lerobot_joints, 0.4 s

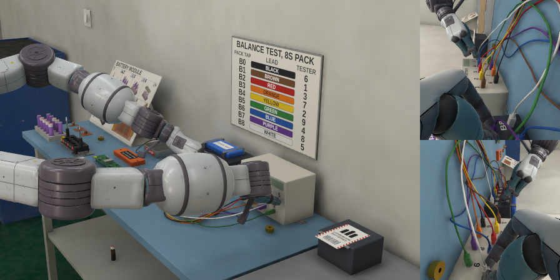R joints -52 117 79 58 159 -51 -142, 945 -582 82, 80 3 -59, 1 100 7, 0, tips 20 45 153, 25 71 156, 8 56 78. L joints 139 3 -118 74 40 -16 17, 947 -280 82, 79 -7 -61, 1 100 -9, 0, tips 21 -45 153, 24 -72 156, 9 -56 78. Torso joints 275. Base. Camera -26 -1702 763, 53 78 -32, 83 -56 0
{"right_j1.pos": -52.3, "right_j2.pos": 116.7, "right_j3.pos": 79.2, "right_j4.pos": 57.5, "right_j5.pos": 158.8, "right_j6.pos": -51.0, "right_j7.pos": -141.6, "right_grip.pos": 0, "right_thumb_x.pos": 20.3, "right_thumb_y.pos": 44.7, "right_thumb_z.pos": 153.2, "right_index_x.pos": 24.9, "right_index_y.pos": 71.1, "right_index_z.pos": 155.6, "right_middle_x.pos": 8.5, "right_middle_y.pos": 55.7, "right_middle_z.pos": 78.4, "left_j1.pos": 139.2, "left_j2.pos": 3.5, "left_j3.pos": -117.6, "left_j4.pos": 74.0, "left_j5.pos": 40.2, "left_j6.pos": -16.1, "left_j7.pos": 17.0, "left_grip.pos": 0, "left_thumb_x.pos": 20.7, "left_thumb_y.pos": -45.1, "left_thumb_z.pos": 153.1, "left_index_x.pos": 24.0, "left_index_y.pos": -71.6, "left_index_z.pos": 155.8, "left_middle_x.pos": 8.9, "left_middle_y.pos": -56.0, "left_middle_z.pos": 78.2, "t1.pos": 274.7, "forward.pos": 0.0, "left.pos": 0.0, "turn_left.pos": 0.0}

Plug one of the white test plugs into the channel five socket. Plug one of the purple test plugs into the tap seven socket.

{"right_j1.pos": -52.3, "right_j2.pos": 116.7, "right_j3.pos": 79.2, "right_j4.pos": 57.5, "right_j5.pos": 158.8, "right_j6.pos": -51.1, "right_j7.pos": -141.6, "right_grip.pos": 2, "right_thumb_x.pos": 20.9, "right_thumb_y.pos": 41.3, "right_thumb_z.pos": 153.1, "right_index_x.pos": 24.8, "right_index_y.pos": 75.6, "right_index_z.pos": 155.8, "right_middle_x.pos": 8.5, "right_middle_y.pos": 55.2, "right_middle_z.pos": 78.6, "left_j1.pos": 139.2, "left_j2.pos": 3.4, "left_j3.pos": -117.6, "left_j4.pos": 74.0, "left_j5.pos": 40.3, "left_j6.pos": -16.2, "left_j7.pos": 17.0, "left_grip.pos": 2, "left_thumb_x.pos": 21.4, "left_thumb_y.pos": -41.2, "left_thumb_z.pos": 153.2, "left_index_x.pos": 23.9, "left_index_y.pos": -75.4, "left_index_z.pos": 155.3, "left_middle_x.pos": 8.9, "left_middle_y.pos": -56.0, "left_middle_z.pos": 78.1, "t1.pos": 274.7, "forward.pos": 0.1, "left.pos": -0.1, "turn_left.pos": 0.0}
